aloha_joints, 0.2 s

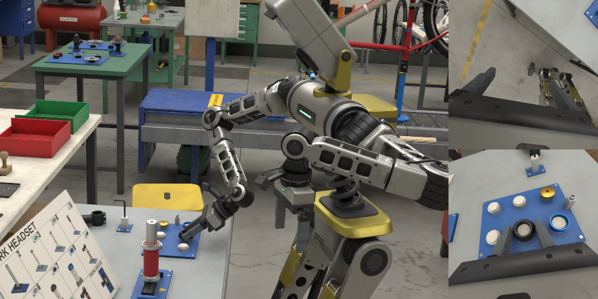R joints 55 45 -123 115 -9 -87 -49, 365 -240 754, 72 -27 -64, -35 -94 0, 47. L joints 136 94 -124 126 -85 102 -146, 300 380 1032, 0 0 -100, 0 -100 0, 110. Torso joints 437. Base. Camera 856 1611 1662, -29 -90 -31, -96 29 5
[2.381, 1.642, -2.163, 2.206, -1.483, 1.776, -2.551, 1.00, 0.969, 0.778, -2.143, 2.013, -0.160, -1.518, -0.857, 0.42, 0.437, 0.000, 0.000, 0.000]

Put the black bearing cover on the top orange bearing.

[2.382, 1.643, -2.163, 2.207, -1.483, 1.776, -2.552, 1.00, 0.989, 0.795, -2.137, 2.055, -0.148, -1.536, -0.877, 0.33, 0.437, 0.000, 0.000, 0.000]
